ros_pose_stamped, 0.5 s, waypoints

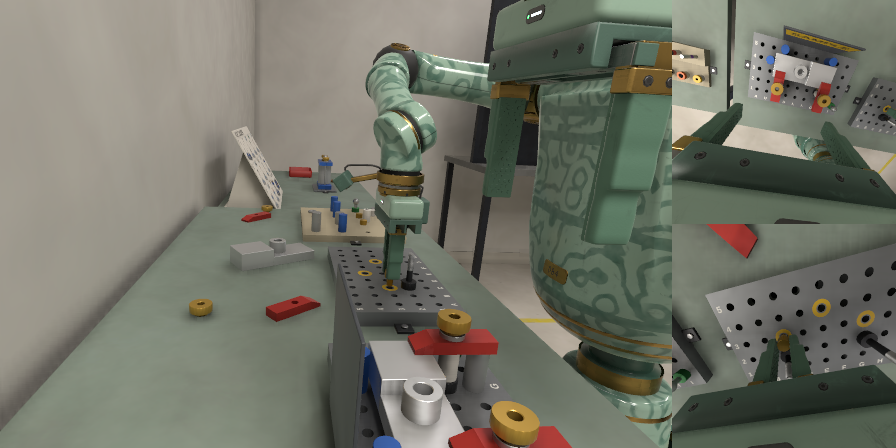R 421 -10 39, 0 -1 -100, 0 -100 1, 17. L 420 343 224, -1 -1 -100, 0 -100 1, 110. Base. Camera 582 597 269, -11 -96 -25, -99 10 6
right_pose: {position: {x: 0.4206, y: -0.0102, z: 0.0386}, orientation: {x: 1.000, y: -0.002, z: 0.000, w: 0.003}}
right_gripper: {position: 0.0165}
left_pose: {position: {x: 0.4199, y: 0.3433, z: 0.2238}, orientation: {x: 1.000, y: -0.001, z: -0.003, w: 0.003}}
left_gripper: {position: 0.1100}
base: {forward: 0.0000, left: 0.0000, turn_left: 0.000}

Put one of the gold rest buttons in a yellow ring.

right_pose: {position: {x: 0.4218, y: -0.0111, z: 0.0379}, orientation: {x: 1.000, y: -0.002, z: 0.001, w: 0.002}}
right_gripper: {position: 0.0000}
left_pose: {position: {x: 0.4197, y: 0.3433, z: 0.2239}, orientation: {x: 1.000, y: -0.001, z: -0.003, w: 0.003}}
base: {forward: 0.0000, left: -0.0001, turn_left: 0.000}
